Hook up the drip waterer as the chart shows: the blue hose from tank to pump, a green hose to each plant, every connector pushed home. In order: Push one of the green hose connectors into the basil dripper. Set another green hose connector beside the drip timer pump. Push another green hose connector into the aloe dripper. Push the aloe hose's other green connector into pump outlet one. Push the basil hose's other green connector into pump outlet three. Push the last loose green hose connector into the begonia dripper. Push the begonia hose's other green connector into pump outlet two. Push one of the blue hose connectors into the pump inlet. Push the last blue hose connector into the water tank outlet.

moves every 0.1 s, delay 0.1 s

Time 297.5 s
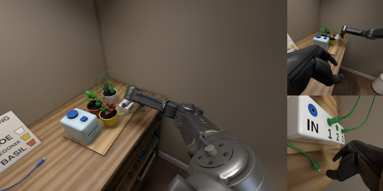C537 R499639411548587512478499597015t513520604i513558605m505536562r492534556l482532550e544591337 L422580237576564508511500401014t513480604i513442605m505464562r492466556l482467550e409556138 E454537

hold
hold
R501500499
hold
R501508499
R501517498500501500500
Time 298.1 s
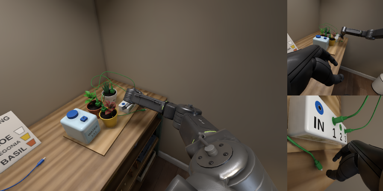C537 R499640411550586512477500597015t513520604i513558605m505536562r492534556l482532550e543592337 L422580237576564508511500401014t513480604i513442605m505464562r492466556l482467550e409556138 E454537

R501522498
R501521498
R500518499500500500500
R500516499
R501513499
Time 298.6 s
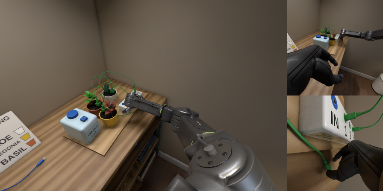C537 R499648410550586512477500597015t513520604i513558605m505536562r492534556l482532550e541595336 L422580237576564508511500401014t513480604i513442605m505464562r492466556l482467550e409556138 E454537

R501511499
R501507499
hold
hold
Rt500501500i500498500
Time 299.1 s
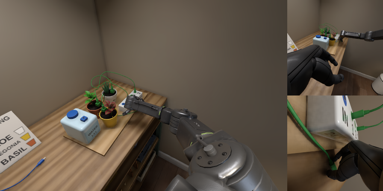C537 R499652411550586512477500597014t512521604i512558605m505536562r492534556l482532550e540596335 L422580237576564508511500401014t513480604i513442605m505464562r492466556l482467550e409556138 E454537

Rt501505500i501494500
hold
Rt501505500i501493500
Rt500504500i501492499
Rt500504500i501492499
Rt500504500
